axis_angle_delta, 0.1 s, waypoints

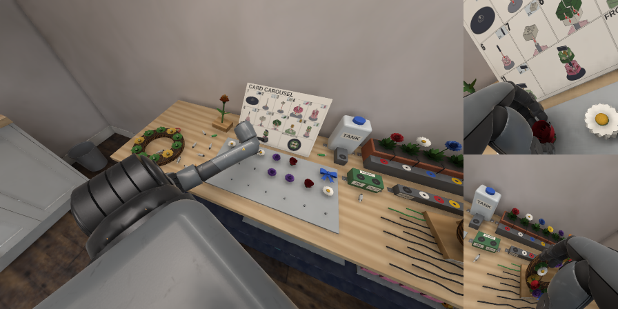R 520 -312 419, 0 0 -100, 100 0 0, 96, tips 17 -13 122, 29 106 123, 6 107 125, -18 107 121. L 559 400 46, 0 0 -100, -76 -65 0, 30, tips 17 -25 123, 26 -72 124, 6 -71 124, -13 -41 64. Base. Head 45 50. Camera 105 54 649, 46 46 -77, 71 -71 0

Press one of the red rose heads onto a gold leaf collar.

right position: 0.0 0.0 0.0; thumb: 0.0 0.0 0.0
left position: 0.0 0.0 0.1; rotation: 0.40 0.30 0.87 0.3; gripper: 1.4; thumb: 0.1 -1.2 -0.3; index: -0.1 0.9 -0.1; middle: 0.0 0.8 -0.2; ring: 0.0 0.0 -0.2
base: 0.0 0.0 0.0
head: -0.1 0.0
